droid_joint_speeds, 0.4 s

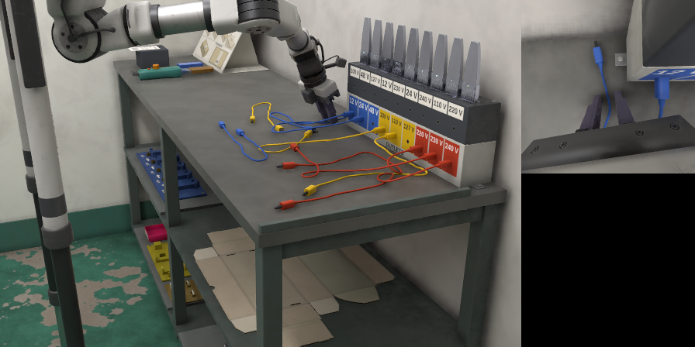R joints 34 100 -113 89 79 -50 55, 886 76 15, 42 6 -90, 13 -99 0, 24. Torso joints 621. Base. Camera 22 -1338 489, 39 85 -36, 91 -42 -1

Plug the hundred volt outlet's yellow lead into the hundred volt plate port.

[0.00, 0.00, 0.00, 0.00, 0.00, 0.00, 0.00, 1.00, 0.000, 0.000, 0.000, 0.000]
